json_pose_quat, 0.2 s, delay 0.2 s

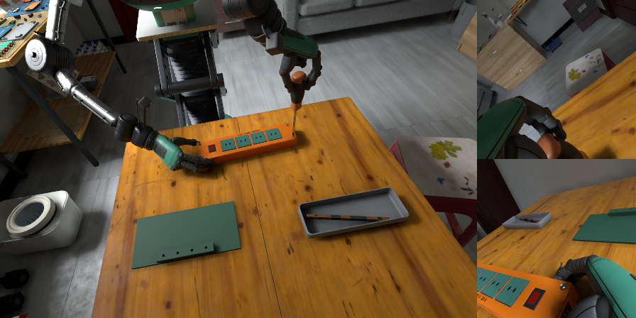R 475 31 705, -24 80 -55, 96 28 -1, 68, tips 15 7 125, 24 91 125, 6 90 125, -10 43 56, -22 42 51. L 492 297 896, -8 3 -100, 9 -99 -4, 23, tips 17 -29 124, 24 -65 125, 6 -68 126, -10 -43 56, -21 -38 54. Base. Camera 969 127 1237, -64 1 -77, 13 99 -10
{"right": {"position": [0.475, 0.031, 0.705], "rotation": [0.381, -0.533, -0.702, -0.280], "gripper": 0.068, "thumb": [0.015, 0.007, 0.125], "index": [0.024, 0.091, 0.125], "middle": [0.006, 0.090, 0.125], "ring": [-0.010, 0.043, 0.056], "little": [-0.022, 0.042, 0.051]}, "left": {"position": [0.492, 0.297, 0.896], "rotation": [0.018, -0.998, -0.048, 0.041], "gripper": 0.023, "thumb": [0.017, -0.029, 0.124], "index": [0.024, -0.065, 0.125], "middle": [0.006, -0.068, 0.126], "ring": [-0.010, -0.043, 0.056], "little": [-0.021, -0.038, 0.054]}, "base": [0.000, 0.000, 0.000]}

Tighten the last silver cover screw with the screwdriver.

{"right": {"rotation": [0.382, -0.532, -0.702, -0.278], "gripper": 0.054, "thumb": [0.017, 0.036, 0.121], "index": [0.023, 0.076, 0.125], "middle": [0.005, 0.074, 0.123], "little": [-0.021, 0.042, 0.051]}, "left": {"position": [0.490, 0.296, 0.894], "rotation": [0.023, -0.997, 0.065, 0.038], "gripper": 0.008, "thumb": [0.017, -0.054, 0.115], "index": [0.022, -0.054, 0.121], "middle": [0.006, -0.052, 0.120], "ring": [-0.011, -0.043, 0.055], "little": [-0.020, -0.038, 0.054]}}
